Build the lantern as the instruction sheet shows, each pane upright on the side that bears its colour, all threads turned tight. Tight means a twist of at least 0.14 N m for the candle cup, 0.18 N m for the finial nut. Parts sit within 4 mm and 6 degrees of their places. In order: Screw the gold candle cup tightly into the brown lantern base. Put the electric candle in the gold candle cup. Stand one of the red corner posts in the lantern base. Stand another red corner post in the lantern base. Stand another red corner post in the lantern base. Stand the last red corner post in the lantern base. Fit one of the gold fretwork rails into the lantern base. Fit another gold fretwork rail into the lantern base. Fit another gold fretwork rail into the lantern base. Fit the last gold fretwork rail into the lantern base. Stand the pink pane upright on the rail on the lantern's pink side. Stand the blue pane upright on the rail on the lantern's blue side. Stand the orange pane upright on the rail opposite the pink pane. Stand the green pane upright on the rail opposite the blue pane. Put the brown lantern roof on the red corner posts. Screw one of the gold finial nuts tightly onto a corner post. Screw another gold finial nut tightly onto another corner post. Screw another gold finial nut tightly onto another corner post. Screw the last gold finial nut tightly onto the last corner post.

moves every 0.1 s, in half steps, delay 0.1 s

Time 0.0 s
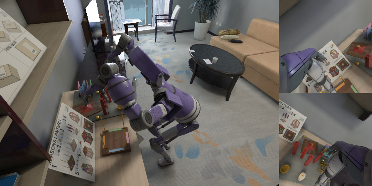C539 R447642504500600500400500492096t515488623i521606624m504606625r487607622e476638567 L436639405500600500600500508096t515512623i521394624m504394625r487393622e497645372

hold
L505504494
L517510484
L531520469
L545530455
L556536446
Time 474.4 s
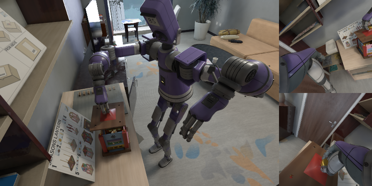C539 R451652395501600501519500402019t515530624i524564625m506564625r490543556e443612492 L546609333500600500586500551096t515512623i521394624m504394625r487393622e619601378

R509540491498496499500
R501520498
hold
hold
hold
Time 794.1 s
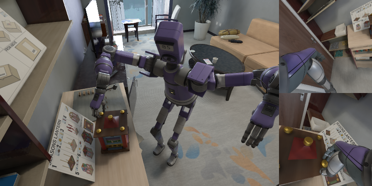C539 R434672411502600503451504413031t515523624i524569625m506570625r490540566e440616506 L607632343500600500566500575096t515512623i521394624m504394625r487393622e660617415

hold
Rt500503500i500498500m500498500
Rt500509500i500492500m500493500
R500500500500502500500t500503500i500497501m500497501
Rt501510497i499497499m500497499r500500499
R501500498t502522492i499493497m500493496r500500497
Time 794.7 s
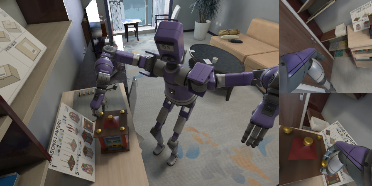C539 R434672411502600504450504413023t515527625i523565625m506566625r490540566e440616506 L607632343500600500566500575096t515512623i521394624m504394625r487393622e660617415

Rt504535485i498486494m499487493
R499500497500502500500t504535484i498486495m499487494r500500497
R500498496t504535484i498485495m500486495r500500497e503490499
R498498495500504500500i498485495m500486495r500500497
R497498496500520500500r500500497
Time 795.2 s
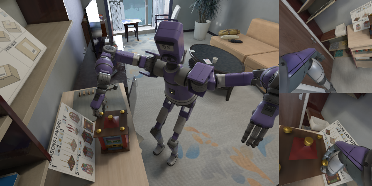C539 R434672411503600504449505414017t516531624i523562624m506563624r490541561e441615506 L607632343500600500566500575096t515512623i521394624m504394625r487393622e660617415

R497498496500540500500t504535484r500500497
R497498496500556500500
R496500498499564502500m500485493r500501497
R496500500499570502500e510474454
R496498500500570500500
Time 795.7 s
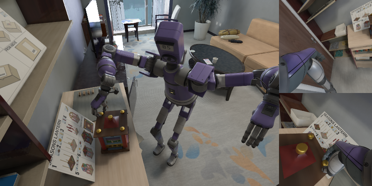C539 R434672411504600502415504447016t509531623i524560624m506564624r490541557e442611498 L607632343500600500566500575096t515512623i521394624m504394625r487393622e660617415

R496498500500564500500t512534485i498489496r500501499
R495498502502552501500
R496498504502532501500t518532486i497491496r499501499
Rt519531487i497492497
Rt520530487m498485493r500501500
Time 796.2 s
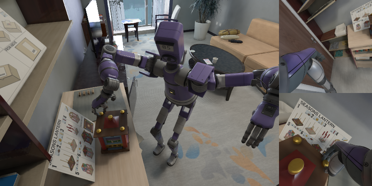C539 R434672411504600501402504481015t507532623i524562624m507563624r490543556e444609489 L607632343500600500566500575096t515512623i521394624m504394625r487393622e660617415

Rt518530487i497488496m498487494
R499498497500502500500t513523492i498490497m499490496
Rt504508498i499496499m500497499
Rt499500500i501500500m501501501r499499500
Rt499499500i500501500m501502500
Rt500499500i500502500m501502500
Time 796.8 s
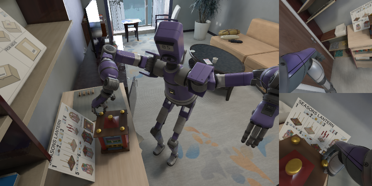C539 R434672411504600501402504481018t507530623i524563625m507564624r490543556e444609489 L607632343500600500566500575096t515512623i521394624m504394625r487393622e660617415

Rt501499500i500503500m501503500
Rt503495500i500505500m500505500r500500501
Rt506494500m499505500r501499505
Rt508494501m499503501
Rt505498501i499502501m499500501r501499505
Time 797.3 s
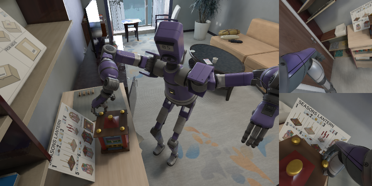C539 R434672411504600501402504482030t511524623i524568625m507570624r490542559e444608489 L607632343500600500566500575096t515512623i521394624m504394625r487393622e660617415

Rr500499505
Rr500499505
hold
hold
Rm500501500
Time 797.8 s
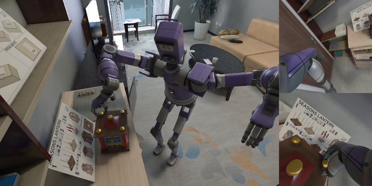C539 R434672411504600501402504482032t514523624i523570626m506570625r490540566e444608489 L607632343500600500566500575096t515512623i521394624m504394625r487393622e660617415

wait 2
Ri501500499
R500502500500496500500
R500502500500474500500e496502521
R500500500500450500500
R500500500500430500500i499500501
R501500498500420500500e489522557
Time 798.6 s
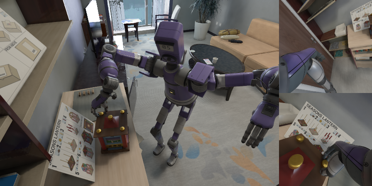C539 R434672411504600502409504459032t514523624i524570625m506570625r490540566e442611496 L607632343500600500566500575096t515512623i521394624m504394625r487393622e660617415

R500500500498412499500
R502502501498414499500
R500502500500422500500
R498500499500438500500i501500500e496516516
R501500498500462500500
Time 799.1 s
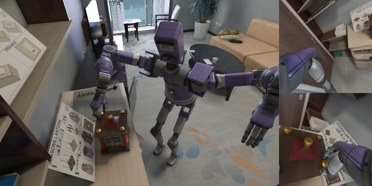C539 R434672411502600504460504408032t514523624i523569626m506570625r490540566e440617507 L607632343500600500566500575096t515512623i521394624m504394625r487393622e660617415

Ri501501500
R500500500
hold
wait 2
Rt501506500i499494500m500495500
Rt501511500m500490500
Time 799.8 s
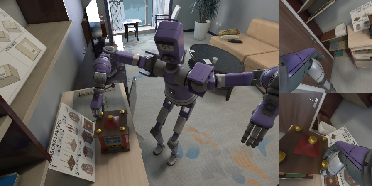C539 R434672411501600504470504405030t514524624i524569626m506569625r490540566e440617507 L607632343500600500566500575096t515512623i521394624m504394625r487393622e660617415

R502502501500502500500i500494500m500490500
Rt500499500i500494500m500495500
R501502498500502500500t501508498i500496499m500497499
Rt503522492i498490496m499490495r500500498
Rt505535485i498486494m499486492r500500497
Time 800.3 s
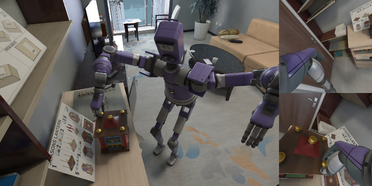C539 R434672411501600504469504405020t514527625i524562625m506562625r490540566e440617507 L607632343500600500566500575096t515512623i521394624m504394625r487393622e660617415

R500500500500504500500t505535485m499485493
R500498500500522500500t505536484i498485494m500485492r500500497
R501498498500540500500t506536484m500484492r500500497
R499500497500554500500t507534485
R498498499500564500500t509533486i497487495m499484493r500500497e506476470
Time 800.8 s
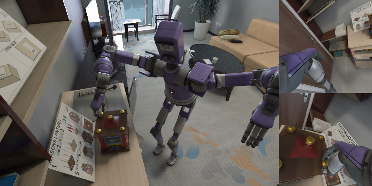C539 R434672411503600503447504415017t510530624i525560624m507563625r490540561e440615505 L607632343500600500566500575096t515512623i521394624m504394625r487393622e660617415

R498498499500570500500t510531487i497489496m499484493
R495500502500568500500t507528489i497491497r500501497e510472458
R494500504500562500500t506527489i498493497
R496500504502552501500t508526490i498495498m498484493r500501498
R495500506502534501500t510526490m498484493r500501499
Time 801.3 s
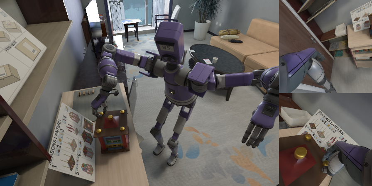C539 R435672410504600501411504455016t509531623i523557624m508566626r490541557e443609495 L608633342500600500566500575096t515512623i521394624m504394625r487393622e660617415

Rt512525491i499496499r500501499
Rt513526491m498480492r500501499
Rt513526490i498494498r500501499
Rt509520494i498495498m499486494
Rt502507498i499498499m500496498
Rt499500500i500500499m501502500r500499501
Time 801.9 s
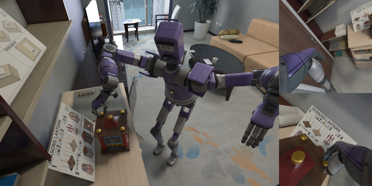C539 R435672411504600501408504460018t511530624i524560624m506565625r490543556e443609494 L607632342500600500566500575096t515512623i521394624m504394625r487393622e660617415

Rt499499500i500501500m501502500
Rt500499500i500501500m500503500
Rt500498499i499501500m500503500
Rt501494499i499505500m500505500r500500501
Rt503494500i499506500m500503500r500499505
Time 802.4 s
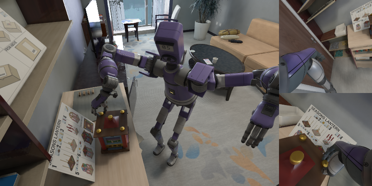C539 R434672411504600501408504461025t510526623i524564625m507570625r490542557e443609494 L607632343500600500566500575096t515512623i521394624m504394625r487393622e660617415

Rt504497501i499507501r500498506
Ri500503501m499501500r500498506
Rr500500505
Rt501501500r500500503
Rm500499500
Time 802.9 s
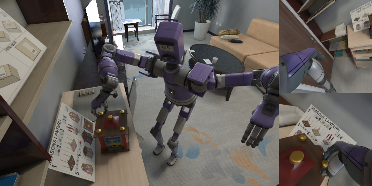C539 R434672411504600501408504461032t514524624i524570626m506572625r490540565e443609494 L607632343500600500566500575096t515512623i521394624m504394625r487393622e660617415

Rm500498500r500500501
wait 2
R500488500
R498474499e500498504
R493452505e499500511
R484438514
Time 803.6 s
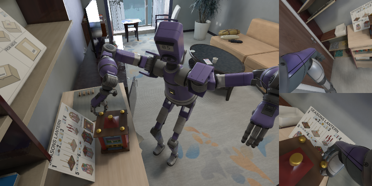C539 R434667412504600501408504461031t514524624i524570626m506570625r490540566e443609496 L607632343500600500566500575096t515512623i521394624m504394625r487393622e660617415

R467430526
R453436537
R448444541e495512540
R454460537
R467486526
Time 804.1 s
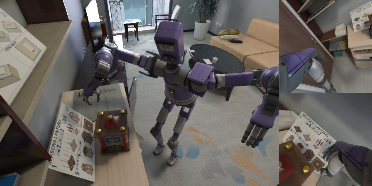C539 R423651420504600501408504461031t514524624i524570626m506570625r490540566e442610505 L607632343500600500566500575096t515512623i521394624m504394625r487393622e660617415

R482506513
hold
hold
hold
R500502500
hold
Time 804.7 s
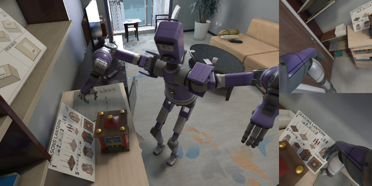C539 R420652422504600501408504461031t514524624i524570626m506570625r490540566e442611507 L607632343500600500566500575096t515512623i521394624m504394625r487393622e660617415

hold
hold
hold
hold
hold
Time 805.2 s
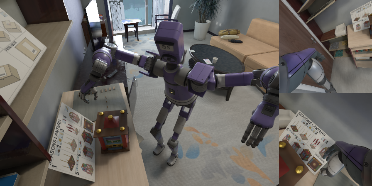C539 R420652422504600501408504461031t514524624i524570626m506570625r490540566e442611507 L607632343500600500566500575096t515512623i521394624m504394625r487393622e660617415

hold
hold
hold
hold
hold
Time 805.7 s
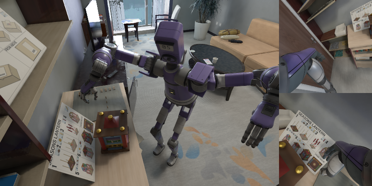C539 R420652422504600501408504461031t514524624i524570626m506570625r490540566e442611507 L607632343500600500566500575096t515512623i521394624m504394625r487393622e660617415

done
